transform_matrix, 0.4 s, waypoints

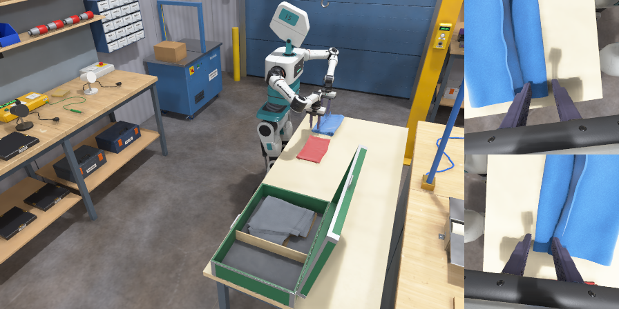R 326 -102 37, 0 14 -99, 100 -1 0, 40. L 328 143 37, 0 -14 -99, -100 1 0, 40. Base. Camera 842 -2290 1319, -40 72 -57, 89 46 -4
right matrix: 0.008 1.000 0.002 0.326 0.991 -0.009 0.135 -0.102 0.135 0.000 -0.991 0.037; gripper: 0.040
left matrix: -0.005 -1.000 -0.004 0.328 -0.990 0.005 -0.138 0.143 0.138 0.004 -0.990 0.037; gripper: 0.040
base: 0.000 0.000 0.000

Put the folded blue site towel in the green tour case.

right matrix: 0.009 1.000 0.001 0.312 0.991 -0.009 0.135 -0.102 0.135 -0.001 -0.991 0.052
left matrix: -0.004 -1.000 -0.006 0.314 -0.991 0.005 -0.137 0.143 0.137 0.005 -0.991 0.052
